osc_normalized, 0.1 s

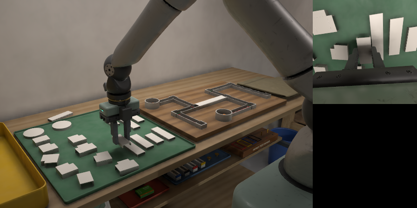R 514 231 53, 0 -1 -100, -6 -100 1, 29. Camera -166 642 477, 72 -58 -37, -63 -78 1

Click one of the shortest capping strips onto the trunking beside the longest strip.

[0.019, -0.095, 0.040, -0.002, -0.001, -0.113, 0.64]
